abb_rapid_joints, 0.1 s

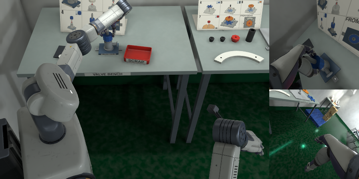R joints 86 42 -55 98 -119 98 -135, 607 -213 237, 0 0 -100, 100 0 0, 96, tips 15 -12 123, 21 106 124, 4 106 125, -13 107 122, -28 104 102. L joints 89 63 -75 38 44 -115 111, 440 745 115, 0 0 -100, 84 -54 0, 51, tips 14 -13 125, 24 -79 126, 6 -80 125, -10 -43 56, -22 -42 51. Torso joints 617. Base. Camera 117 -511 1046, 25 63 -74, 93 -36 0
T_ROB_R: MoveAbsJ [86.0,41.9,-55.1,98.0,-118.5,98.0,-135.2], vmax, fine, tool0;
T_ROB_R: g_MoveTo 96.0;
T_ROB_R: Set_thumb [14.9,-12.0,123.1];
T_ROB_R: Set_index [21.1,105.6,124.2];
T_ROB_R: Set_middle [3.9,106.3,125.3];
T_ROB_R: Set_ring [-12.5,106.7,121.6];
T_ROB_R: Set_little [-28.1,104.4,102.2];
T_ROB_L: MoveAbsJ [88.7,63.0,-74.8,38.2,44.0,-114.8,111.2], vmax, fine, tool0;
T_ROB_L: g_MoveTo 51.0;
T_ROB_L: Set_thumb [13.7,-13.4,124.8];
T_ROB_L: Set_index [24.2,-79.3,125.8];
T_ROB_L: Set_middle [5.8,-79.5,125.4];
T_ROB_L: Set_ring [-10.5,-42.9,55.8];
T_ROB_L: Set_little [-21.9,-42.2,50.9];
Set_torso [616.6];
Set_base [0.0,0.0,0.0];

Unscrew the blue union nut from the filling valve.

T_ROB_R: MoveAbsJ [86.1,41.9,-55.1,98.2,-118.5,98.1,-135.1], vmax, fine, tool0;
T_ROB_L: MoveAbsJ [86.8,68.1,-74.3,48.7,45.0,-112.7,106.8], vmax, fine, tool0;
T_ROB_L: g_MoveTo 62.6;
T_ROB_L: Set_thumb [14.7,-6.4,124.8];
T_ROB_L: Set_index [24.2,-87.3,125.9];
T_ROB_L: Set_middle [5.8,-87.5,125.5];
T_ROB_L: Set_ring [-10.5,-41.9,59.8];
T_ROB_L: Set_little [-20.9,-40.2,52.9];
Set_base [0.0,-0.1,0.0];
